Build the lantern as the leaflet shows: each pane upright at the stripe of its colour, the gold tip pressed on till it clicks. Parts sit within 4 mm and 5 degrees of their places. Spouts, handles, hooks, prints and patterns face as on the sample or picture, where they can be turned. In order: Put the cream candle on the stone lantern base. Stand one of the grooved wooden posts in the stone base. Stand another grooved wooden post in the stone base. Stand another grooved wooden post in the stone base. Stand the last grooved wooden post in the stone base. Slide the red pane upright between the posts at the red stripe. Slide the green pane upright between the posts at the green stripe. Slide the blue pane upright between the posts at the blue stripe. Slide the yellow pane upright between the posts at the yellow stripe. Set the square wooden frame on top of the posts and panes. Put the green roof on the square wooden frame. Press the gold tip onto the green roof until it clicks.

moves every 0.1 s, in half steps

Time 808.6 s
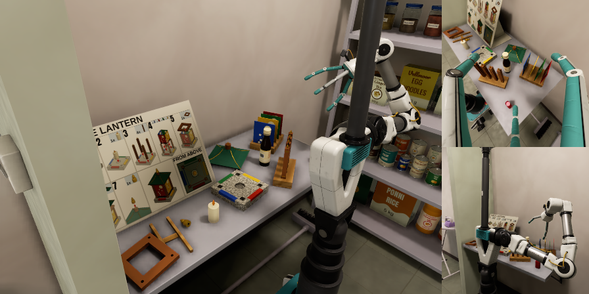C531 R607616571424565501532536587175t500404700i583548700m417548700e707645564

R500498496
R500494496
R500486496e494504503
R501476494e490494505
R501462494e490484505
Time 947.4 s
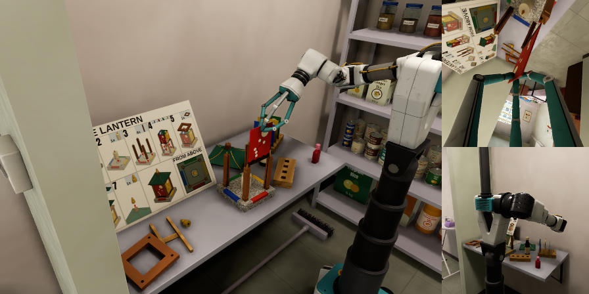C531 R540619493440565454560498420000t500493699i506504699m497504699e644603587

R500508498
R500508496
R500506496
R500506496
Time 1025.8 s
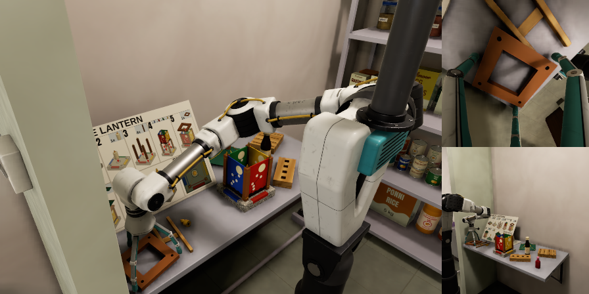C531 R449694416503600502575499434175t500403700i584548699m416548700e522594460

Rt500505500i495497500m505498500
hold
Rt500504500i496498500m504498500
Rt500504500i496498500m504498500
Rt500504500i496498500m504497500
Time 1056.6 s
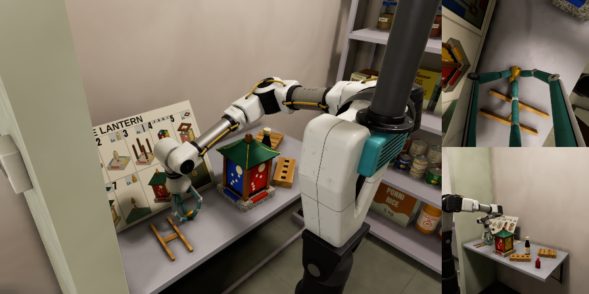C531 R475694466514598513556503417021t500482699i514510699m487507699e544588489

R504498504502454500500
R504496504500454500500
R504498504500454500500
R504498504500454500500
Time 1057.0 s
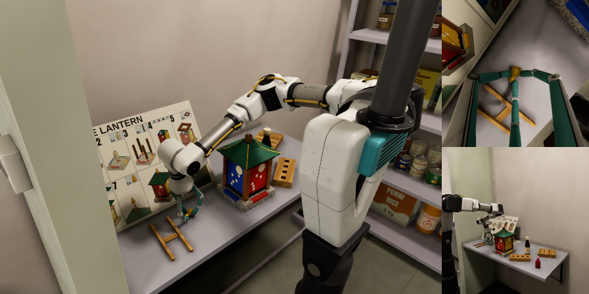C531 R475694468509598516577503436021t500482699i514510699m487507699e545585490

R506498503500454500500
R504498502500452500500
R504498504500452500500
R506498503500454500500
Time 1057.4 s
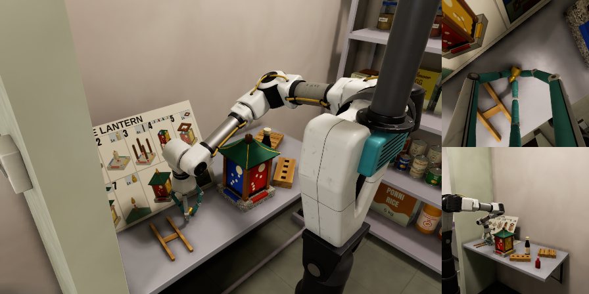C531 R476694469505598518592503461021t500482699i514510699m487507699e547584492

R506498503500454500500
R506498503500454500500e511484511
R504498504500452500500
R505498506500454500500
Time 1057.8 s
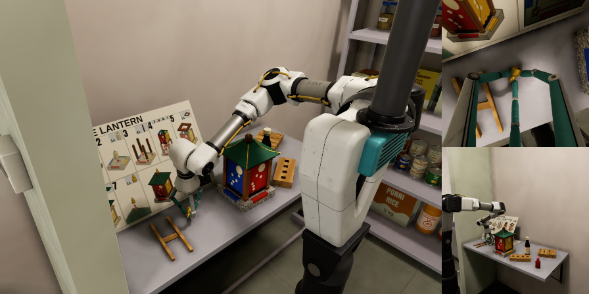C531 R476694470500598518599503488021t500482699i514510699m487507699e550581494

R504498504500454500500
R505498506500454502500
R504498504500452500500
R504496504500452500500
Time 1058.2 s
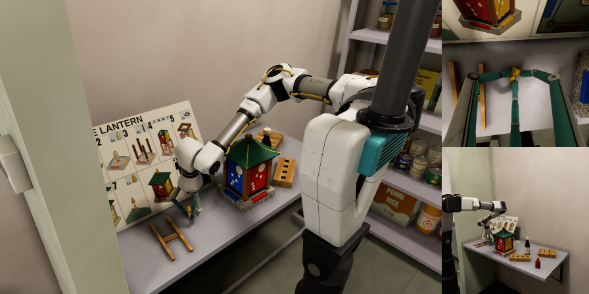C531 R477694471494598517599503516021t500482699i514510699m487507699e553579496

R507498505500454500500
R507498505500454500500
R507498507500454500500
R505500510500462500500
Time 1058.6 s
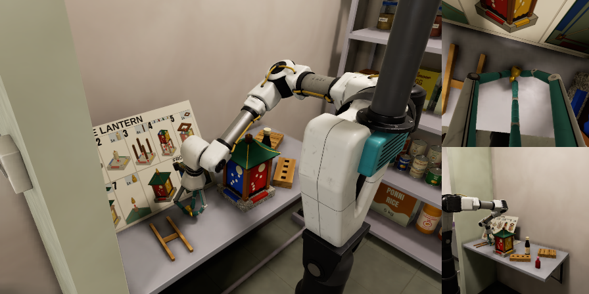C531 R477694472490598515592503540021t500482699i514510699m487507699e556577498

R505504510500470500500
R505506506
Rt500505498i497494498m500501500
Rt500502500i499498500m500501500
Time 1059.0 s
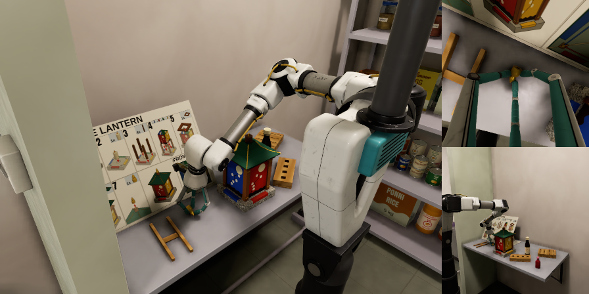C531 R478695474488598513584503554021t500482699i514510699m487507699e557576499

Rt500499500i501500500m499500500
Rt500498500i501500500m498500500
Rt500498500i501501500m498501500
Rt500498500i502501500m497501500
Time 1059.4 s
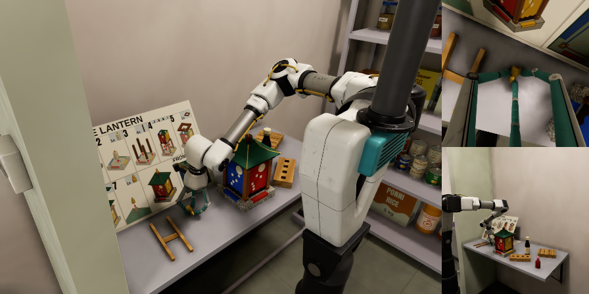C531 R478695474488598513584503554025t500480699i516511700m485508699e558576499

Rt500495500i505502500m495503500
Rt500496500m495503501
Rm496503501
hold
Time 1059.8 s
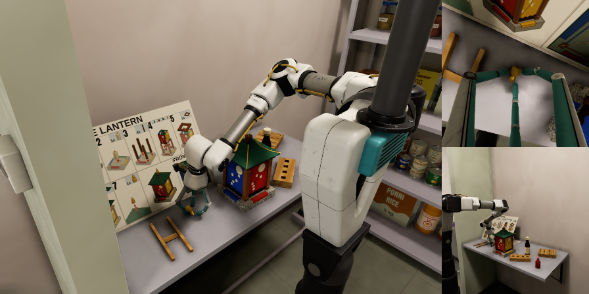C531 R478695474488598513584503554036t500476699i521513700m479512700e557576499

Ri501500500
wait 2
R500482498500500502500i500499500
R500470498500502504500
R502468498501512512500
R506478495500524520500
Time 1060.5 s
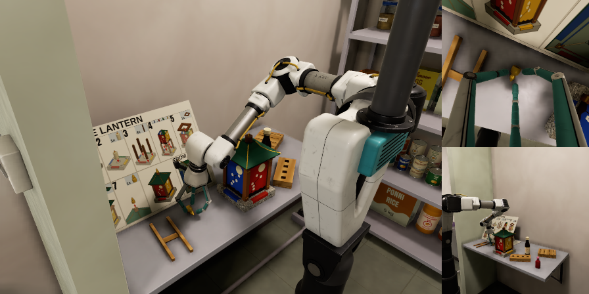C531 R478691474485598514585505553036t500476699i521512700m479512700e559575500

R508486495498532526500
R506490495499536530500
R506492495499536530500
R505492493499536530500
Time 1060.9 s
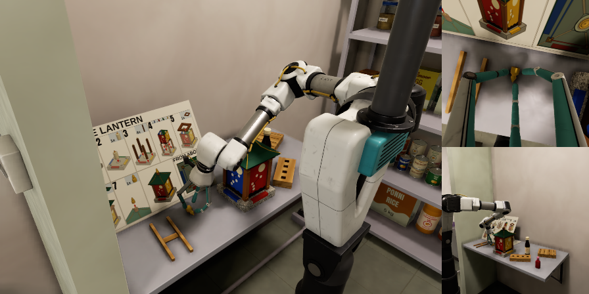C531 R478689474473595517592520535036t500476699i521512700m479512700e568580503

R505494493497534530500
R505494493497534530500
R505494493499536530500
R505494491499536530500
